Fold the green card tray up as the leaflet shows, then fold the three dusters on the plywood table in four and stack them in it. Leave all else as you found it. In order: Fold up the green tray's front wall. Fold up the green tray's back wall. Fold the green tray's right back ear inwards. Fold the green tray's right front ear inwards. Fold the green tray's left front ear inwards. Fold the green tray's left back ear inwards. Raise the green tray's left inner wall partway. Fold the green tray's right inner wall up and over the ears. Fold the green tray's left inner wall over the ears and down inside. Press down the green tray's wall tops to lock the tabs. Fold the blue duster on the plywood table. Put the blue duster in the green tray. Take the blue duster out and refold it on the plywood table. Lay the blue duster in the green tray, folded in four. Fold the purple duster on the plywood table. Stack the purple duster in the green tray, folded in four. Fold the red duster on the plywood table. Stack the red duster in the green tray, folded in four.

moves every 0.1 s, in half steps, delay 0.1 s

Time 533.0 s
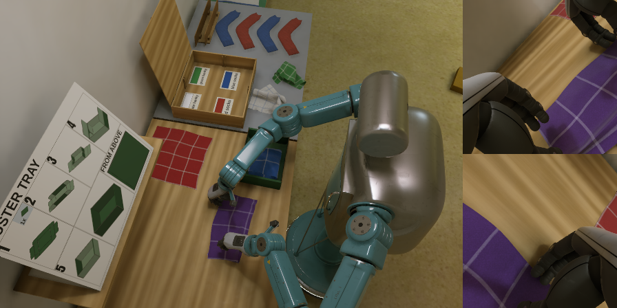C558 R493804382537593493409538517034t515522624i521571626m504571625e548743435 L502794337497600501596504472034t515478624i521429625m504429625e553735261

hold
hold
R500504500
R500508500
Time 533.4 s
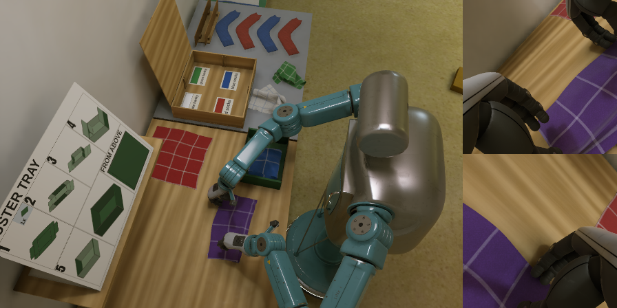C558 R493804382537593493409538517034t515522624i521571626m504571625e548743435 L502794337497600501596504472034t515478624i521429625m504429625e553735261

R501508499
R501508499
R500508500
R500508500
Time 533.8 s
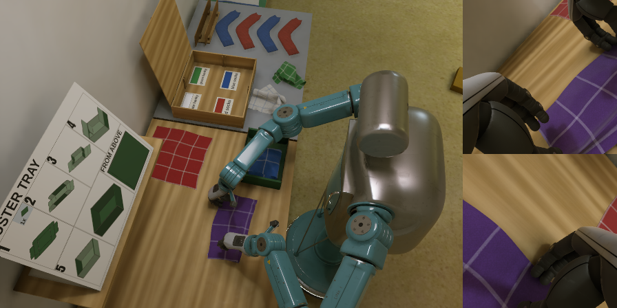C558 R493806382537593493409538517034t515522624i521571626m504571625e548744435 L502794337497600501596504472034t515478624i521429625m504429625e553735261

hold
hold
R506502500i501501500
R510502501
R511502500i501502500
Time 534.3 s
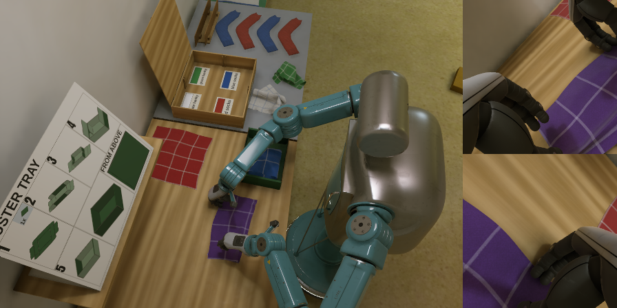C558 R493806382537593493409537517033t515522624i521570625m504571625e548744435 L502794337497600501596504472034t515478624i521429625m504429625e553735261

R511502500
R511502500
R510502501
R510504501i500501500
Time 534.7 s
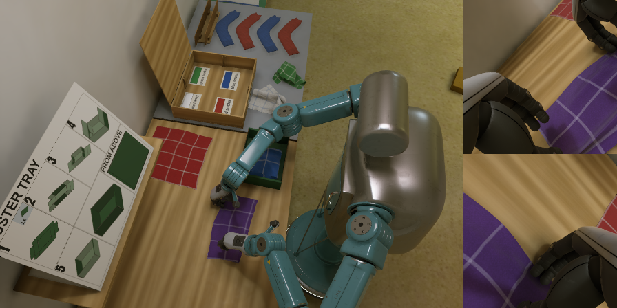C558 R496806382537593493409537517034t515522624i522571625m504571625e548745437 L502794337497600501596504472034t515478624i521429625m504429625e553735261

R510504501
R511502500i499501501
R511502500
hold
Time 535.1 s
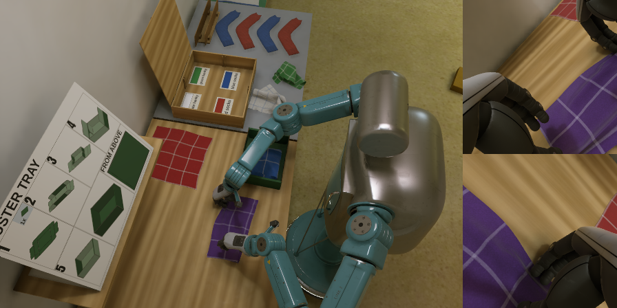C558 R497806382537593493409537517034t515522624i522571625m504571625e549746439 L502794337497600501596504472034t515478624i521429625m504429625e553735261

Ri500502500
hold
hold
R500504503501500507500t500505500i500496500m500495500
R499506501503500514500
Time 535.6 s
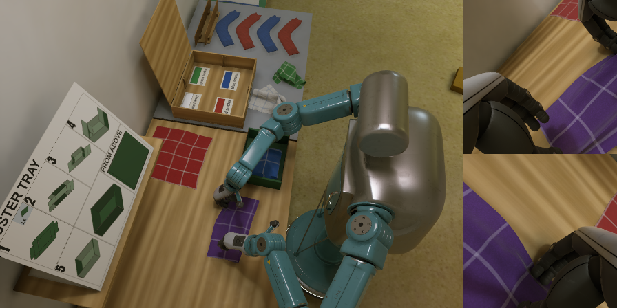C558 R498806382537593493409537517034t515522624i521571625m504571625e549746439 L502794337497600501596504472034t515478624i521429625m504429625e553735261

R499506501503500517500t500505500i500496500m500495500
R497506500503500517500t500504500i500496500m500495500
R497506500503500517500t500504500i500496500
R497504500503500517500t500502500i500501500m500499500
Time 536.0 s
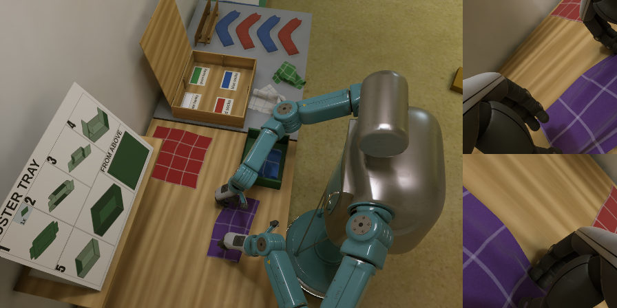C558 R498807382526596495405526518022t515528624i521564625m504565625e549747442 L502794337497600501596504472034t515478624i521429625m504429625e553735261

R500504500504500516500t500510497i500496499m500497499
R503504500504500516500t500501499i500501500m500500501
R503504500503500517500t500507498i500497499m500498499
R503504500503500517500t501510497i500493498m500496499
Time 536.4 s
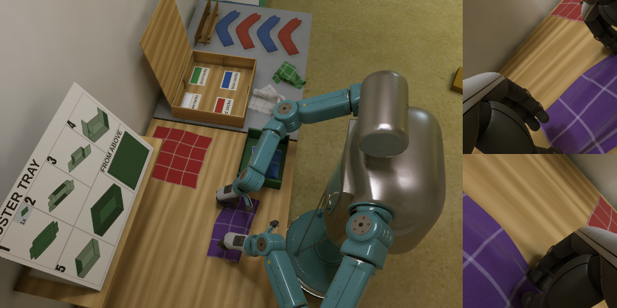C558 R497808382514599498403514518011t516535623i521561624m504561625e550748444 L502794336497600501596504472034t515478624i521429625m504429625e553735261

R503504500503500517500t500497501i500503501m500501500
R504502499503500517500t500500501i500501500m500499500
Rt500499501i500501501m500499501
hold
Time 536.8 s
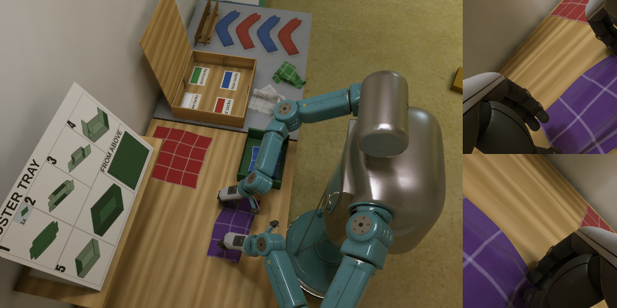C558 R497809382501600500402501518009t516537623i521560624m504560624e550750445 L502794336497600501596504472034t515478624i521429625m504429625e553735261

hold
Rt500499500
Rt500498501
Rt500504499i500497499m500498499
Rt501513495i500491497m500495498
R503502500t502522490i499485494m500492496
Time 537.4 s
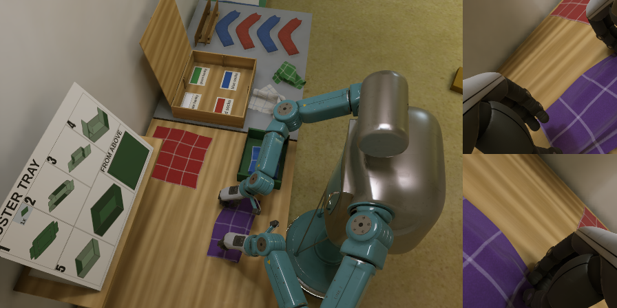C558 R497809382500600500402500518005t516538623i521558624m504558624e550750445 L502794337497600501596504472034t515478624i521429625m504429625e553735261

hold
Rt502519491m501493497
hold
Rt503520491
